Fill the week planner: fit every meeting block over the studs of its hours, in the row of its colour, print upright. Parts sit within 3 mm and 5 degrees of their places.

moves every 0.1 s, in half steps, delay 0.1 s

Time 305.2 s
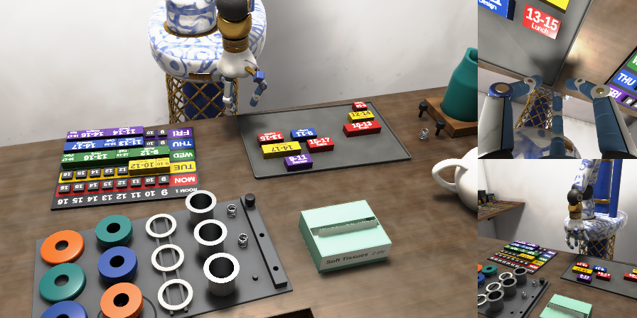C541 R506654483505600501401505487038t500464646i520512647m481511647e505525529

R633500525501420498500e541516522
R634502523501420498500e546522518
R634500523501420498500e545524514
R631500524500422497500
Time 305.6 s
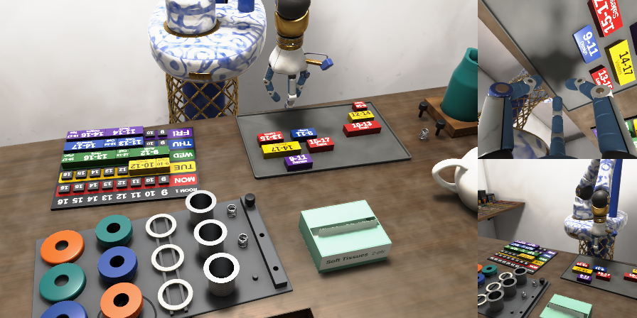C541 R532654487503600504422505437038t500464646i520512647m481511647e515529535

R631504524500422497500
R631506524501422498500
R625512522501424498500
R612518519500432497500
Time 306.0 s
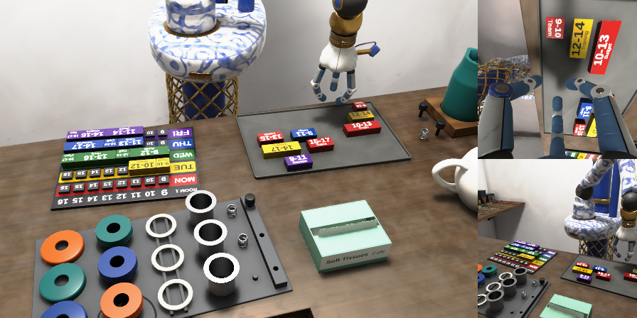C541 R565655493500600505480505402038t500464646i520512647m481511647e525536536

R590522514500446497500
R564522509500462497500
R535518504500480497500
R512514501501492498500
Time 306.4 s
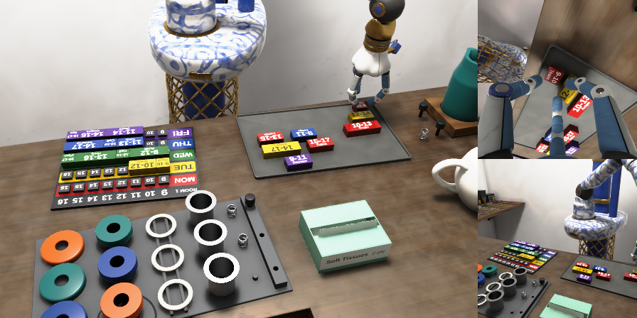C541 R583659496499600505517505402038t500464646i520512647m481511647e534547535

R503508500
R501504498
hold
hold
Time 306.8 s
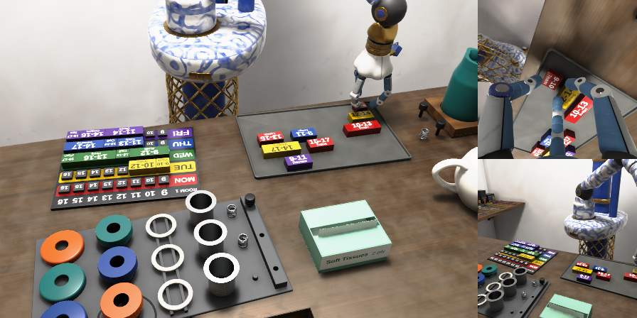C541 R584661496499600505519505402038t500464646i520512647m481511647e535548534

hold
hold
hold
Rt500496500i493496500m506496500
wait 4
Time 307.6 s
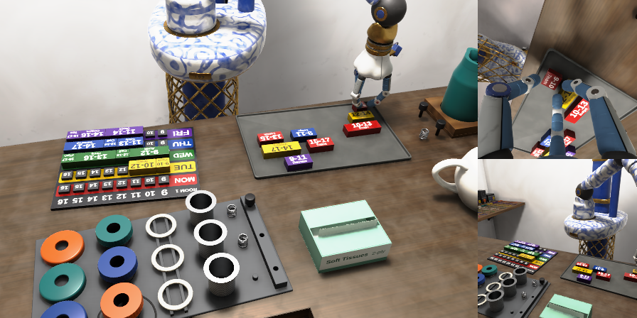C541 R584661496499600505519505402033t500461646i515509647m485508647e535548534

hold
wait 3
R500508500
R501516498
R501516498
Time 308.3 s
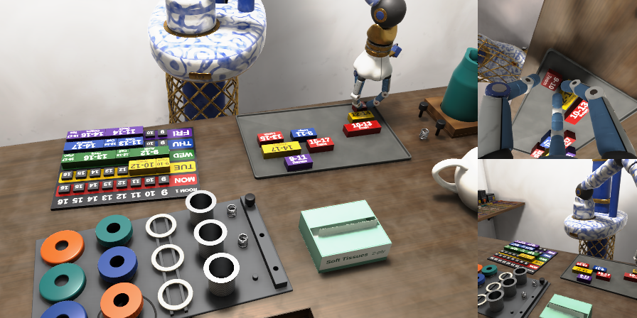C541 R584662496499600505519505402031t500461646i513508647m487508647e535549533

R500514500
R500512500
R498508499
R498504499
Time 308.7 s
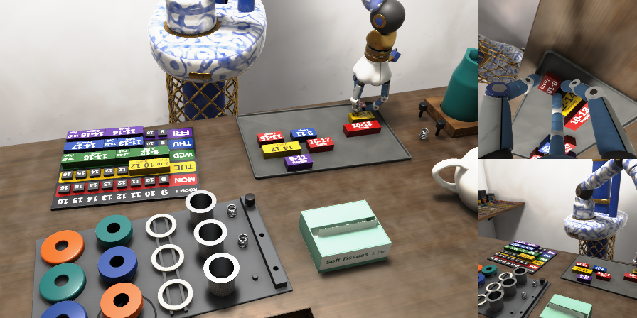C541 R584665496499600505519505402030t500461646i513508647m487507647e536551533

Rm500501500
Rm499502500
hold
Rm499502500
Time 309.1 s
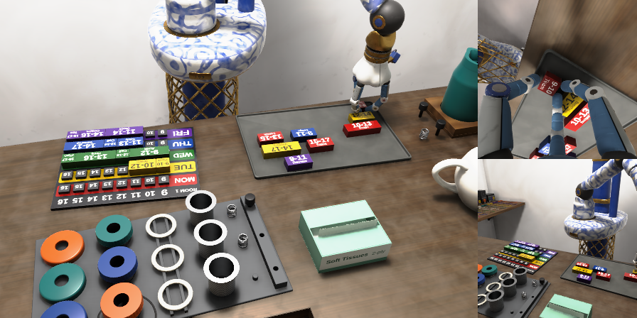C541 R584666495499600505519505402031t500461646i513508647m487508646e537551532

Rm500501500
Rm500499500
Rt500506500i499499500m502498500
hold
hold
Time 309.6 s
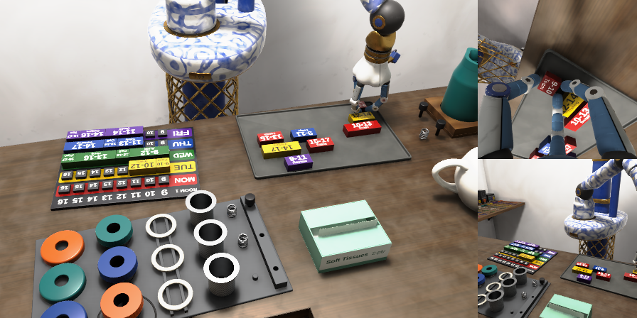C541 R584666495499600505519505402031t500461646i513508647m486508646e537551532

Rt500504500i499499500
Rt500505500i498498499m502498500
Rt500506500i497497499m502497500
R500500500t500507499i497496498m503496499
Rt500507498i496495498m503495498
Rt500507497i496494497m503495497
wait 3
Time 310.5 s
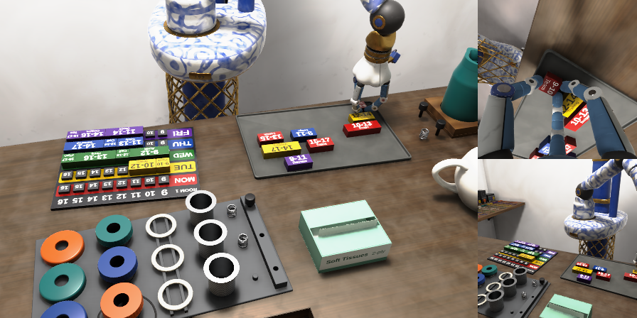C541 R584665495499600505519505402025t500466647i511507647m489507647e537551532

R500498500
R500488500e499494512
R498476499
R494462498
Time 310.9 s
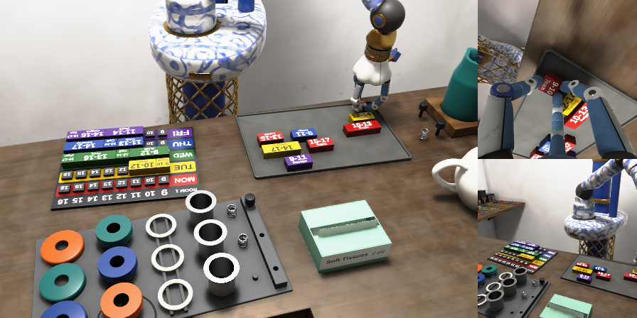C541 R584664495499600505519505402025t500465647i511507647m489507646e537551533

R484454488
R455454470
R427460451
R404472435
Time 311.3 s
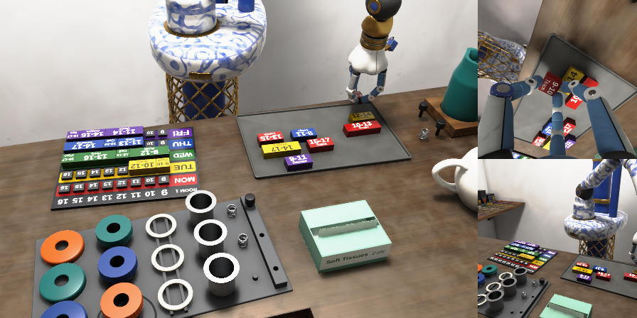C541 R577654491499600505519505402025t500465647i511507647m489507646e532544533

R390484427500502500500
R385490423
R382494423
R381498425500502503500
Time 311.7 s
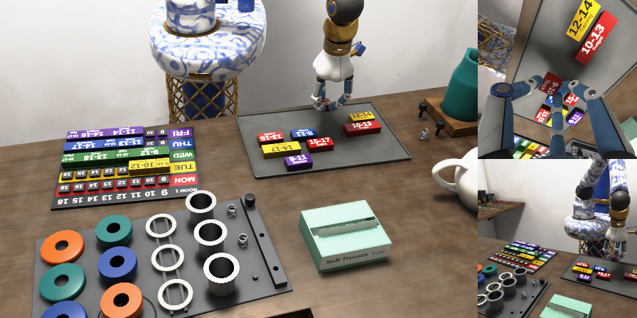C541 R552651475500600505518505402025t500465647i511507647m489507646e520536525

R384498427
R384498427e462498460
R383500429499502502500
R383500432
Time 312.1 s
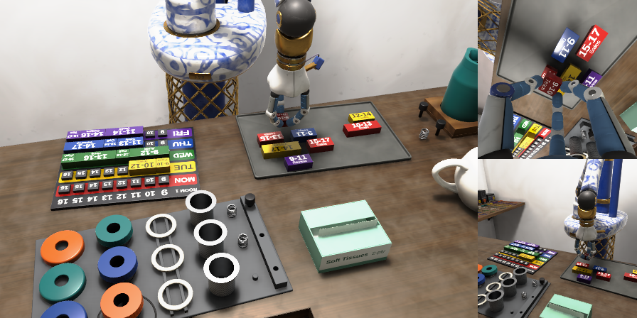C541 R525651459500600505517505402025t500466647i511507647m489507646e510534516

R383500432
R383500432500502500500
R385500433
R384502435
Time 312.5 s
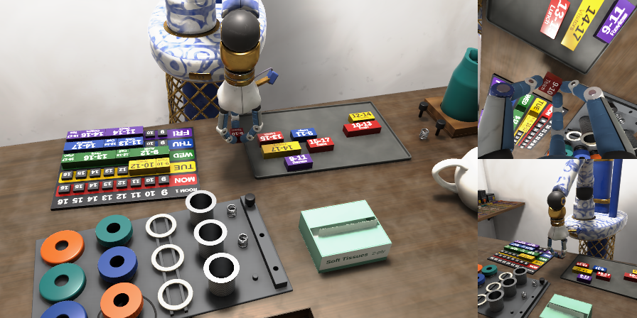C541 R498651445500600505516505401025t500466647i511507647m489507646e499536506

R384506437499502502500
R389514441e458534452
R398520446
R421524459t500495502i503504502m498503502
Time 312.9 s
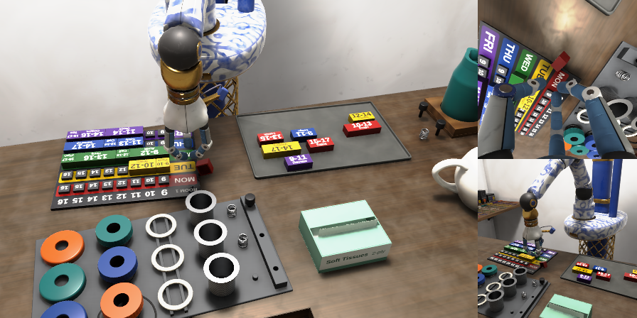C541 R476652433500600506515506401016t500471645i509503645m490504645e488542495

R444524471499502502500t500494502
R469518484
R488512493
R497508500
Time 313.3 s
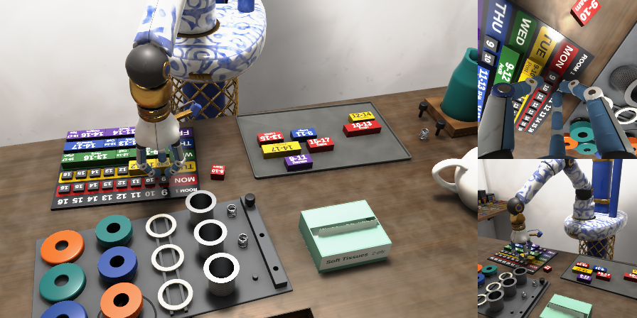C541 R462658426499600506514506401024t500467647i511506647m489506647e481549488

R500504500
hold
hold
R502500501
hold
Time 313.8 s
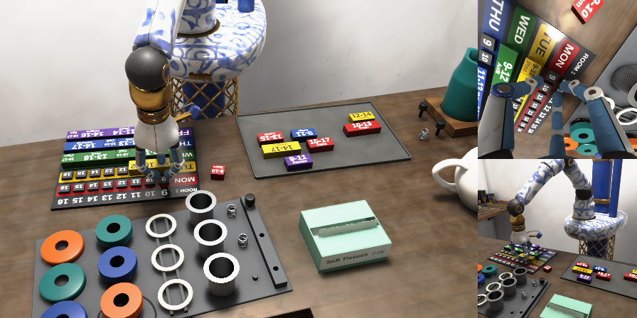C541 R461659426499600505514505401024t500466647i512507647m488506647e481550487

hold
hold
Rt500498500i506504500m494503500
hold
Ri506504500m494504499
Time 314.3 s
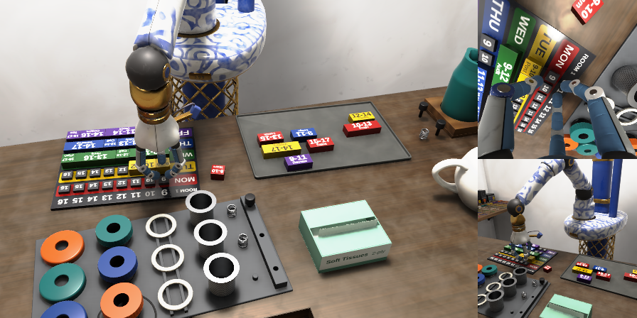C541 R462659426499600505514505401026t500466647i513507647m488507647e481550487

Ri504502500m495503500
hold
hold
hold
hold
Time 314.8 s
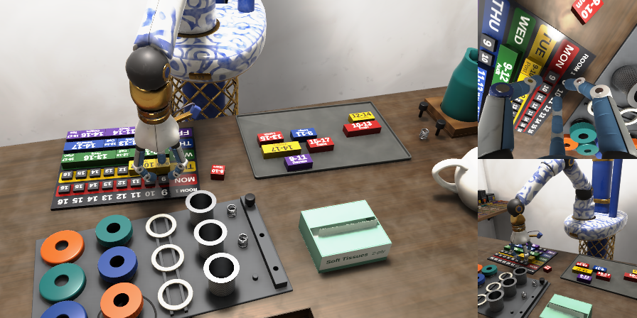C541 R462659426499600505514505401038t500464647i519511647m480511647e481550487

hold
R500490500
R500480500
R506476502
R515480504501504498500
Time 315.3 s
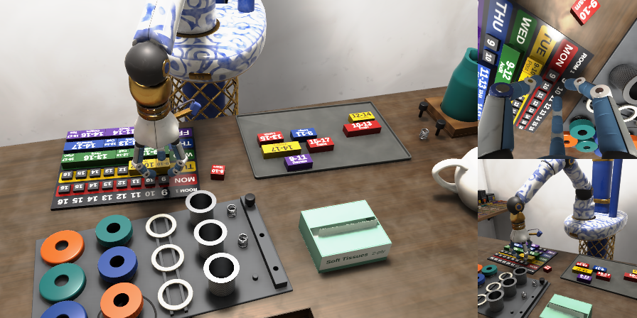C541 R462656426499600505514505401038t500464647i519511647m480511647e481548488

R543490510503512500500
R572500518503518500500
R591510523503520500500
R594516523504522501500
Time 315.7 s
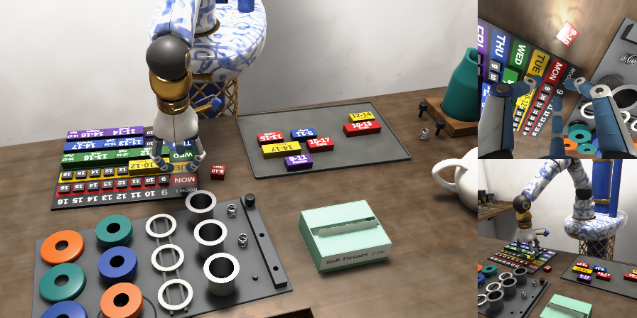C541 R474654429500600507504507400038t500464647i519511647m480511647e486546491

R578520517504518501500
R556520513503514500500
R531516509
R512512504
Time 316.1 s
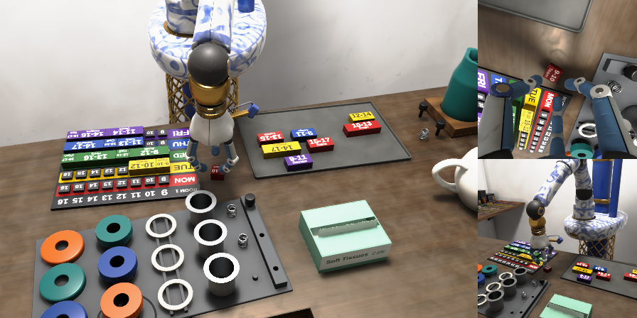C541 R489658432500600509492509401038t500464647i519511647m480511647e495548492

R504508501
R500504500500502500500
R500502500
hold
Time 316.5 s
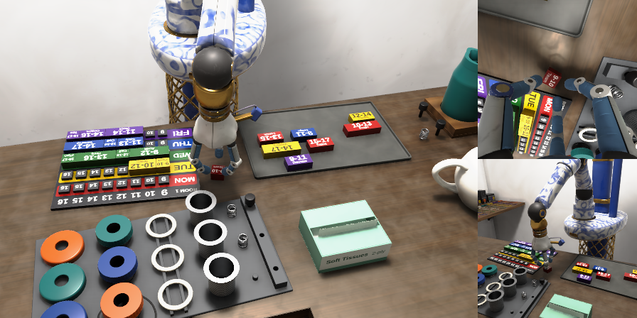C541 R490660433501600509490509401038t500464647i519511647m480511647e496549492

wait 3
Rt500496500i494497500m506497500
hold
Ri495497500
hold
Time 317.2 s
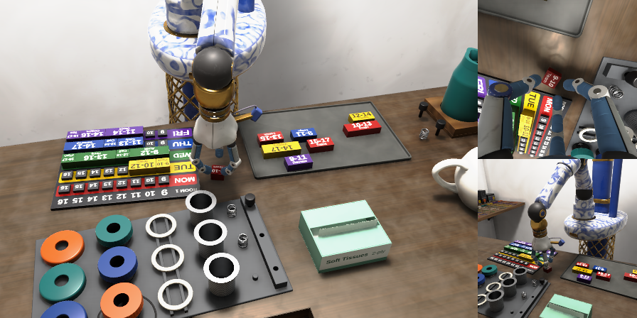C541 R490660433501600509491509401034t500462647i516509647m484509647e496549492

hold
hold
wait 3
R499514502e506510495
R499528502e507516491
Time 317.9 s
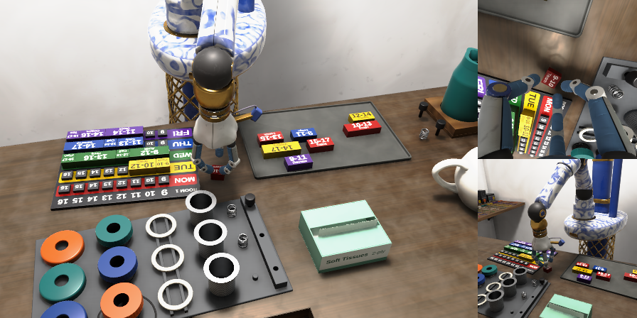C541 R490661433501600509491509401031t500461647i513508647m486508647e496549492

R500528500e503516490
R498520499e501512493
R498512499e501508496
R500506500
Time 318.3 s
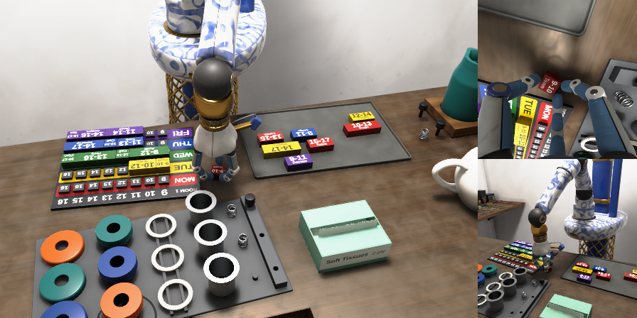C541 R490666433501600509490509401031t500461647i513508647m486508647e497553490

hold
R500502500
hold
hold
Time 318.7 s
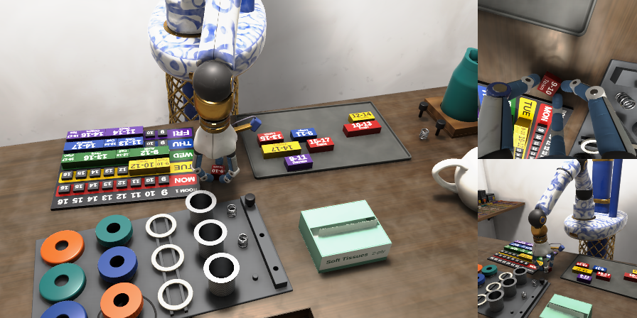C541 R490667433501600509491509401031t500461647i513508647m486508647e497553489

hold
Rt500506500i498499500m502499500
hold
Rm502499500
Rt500504500
Rt500505499i498498499m503497499
Rt500506499i498497499m503496499
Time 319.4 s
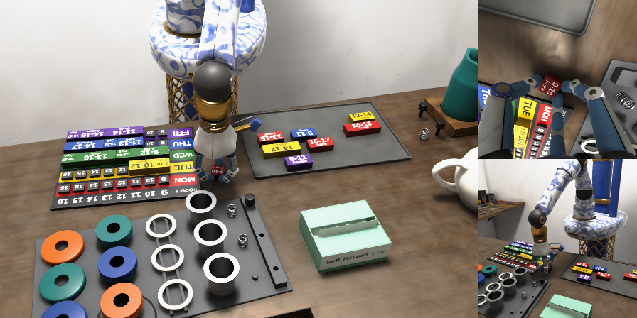C541 R490667432501600509491509401027t500465647i512508647m487508647e497553489

Rt500507498i497496499m504495499
Rt500507497i497495498m504495497
Rt500507497i497494498m504494497
hold
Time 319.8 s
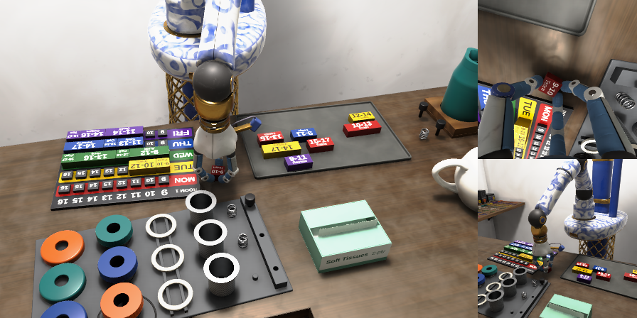C541 R490667432501600509491509401025t500466646i512507647m489507647e497553489

hold
R500488500
R499474502
R494462501500498500500
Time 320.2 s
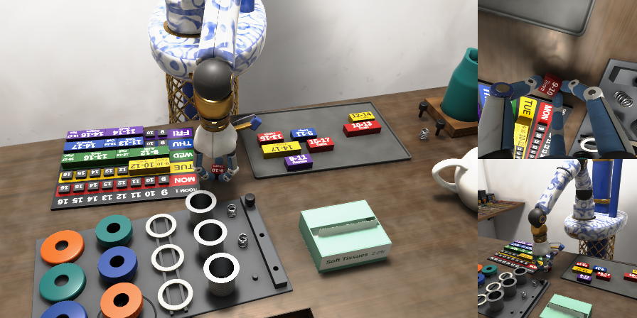C541 R490665432501600509491509401025t500465646i512507647m489507647e497553490

R484454495500496500500
R456456488500490500500
R428462482498484499500
R410480478498480499500
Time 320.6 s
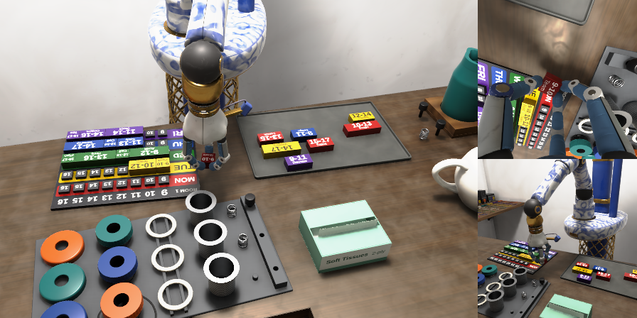C541 R483656431500600508496508400025t500465646i512507647m489507647e494548492

R406500477500478500500
R422514483499482502500
R444518487499486502500
R469516494
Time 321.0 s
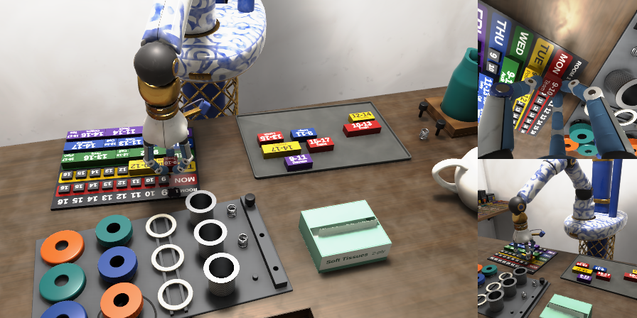C541 R465656427499600508511508401025t500465646i512507647m489507647e483549488

R485512496500498500500
R496508499
hold
R500502500499500502500
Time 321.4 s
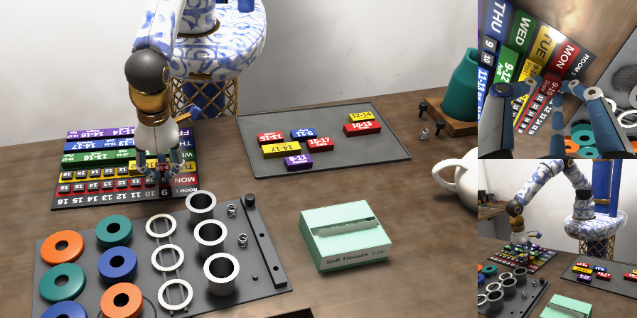C541 R462659427499600508513508401025t500465646i512507647m489507647e480551486

hold
hold
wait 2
R500506500497500498500
R500514500495502496500
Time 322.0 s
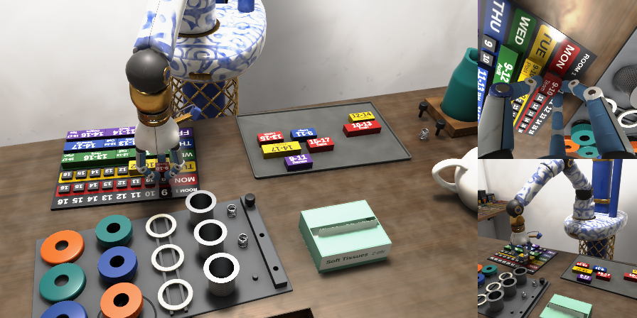C541 R462659426498600507513507401025t500465646i512507647m489507647e480551486

R499514502
R500514500
R500510500
R500506500
